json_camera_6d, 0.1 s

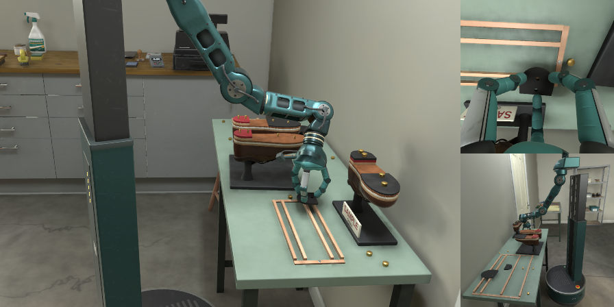R 232 120 1297, -3 92 38, 39 -34 86, 45, tips 0 -30 152, 27 16 153, -27 15 152. Base. Camera 657, 3 -92 -39
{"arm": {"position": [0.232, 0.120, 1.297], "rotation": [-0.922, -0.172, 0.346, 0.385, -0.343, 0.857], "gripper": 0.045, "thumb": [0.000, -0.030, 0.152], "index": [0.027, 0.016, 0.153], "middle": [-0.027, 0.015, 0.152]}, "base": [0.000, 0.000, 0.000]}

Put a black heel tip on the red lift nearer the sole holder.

{"arm": {"position": [0.232, 0.107, 1.291], "rotation": [-0.922, -0.172, 0.346, 0.385, -0.343, 0.857], "gripper": 0.030, "thumb": [0.000, -0.022, 0.149], "index": [0.015, 0.009, 0.148], "middle": [-0.016, 0.009, 0.149]}, "base": [0.000, 0.000, 0.000]}
